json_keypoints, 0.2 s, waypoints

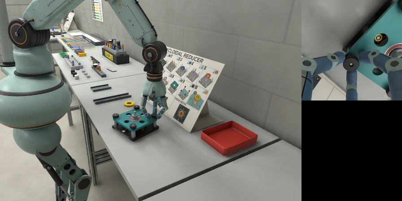R 254 -480 870, -1 0 -100, -19 98 0, 25, tips 0 -21 146, 18 11 147, -18 10 147. Base. Camera -309 -1064 1305, 62 66 -42, 73 -68 0
{"arm": {"points": [254.7, -480.3, 990.1, 258.1, -502.2, 870.0, 249.5, -457.6, 870.2], "thumb": [0.0, -20.5, 146.5], "index": [18.1, 10.5, 146.6], "middle": [-17.9, 10.3, 147.2]}, "base": [0.0, 0.0, 0.000]}

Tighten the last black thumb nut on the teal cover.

{"arm": {"points": [255.2, -480.3, 989.8, 246.9, -489.8, 869.8, 261.8, -469.9, 869.8], "thumb": [0.0, -4.8, 138.6], "index": [-0.8, -0.9, 135.6], "middle": [2.3, -1.7, 134.9]}, "base": [0.3, 0.3, 0.000]}
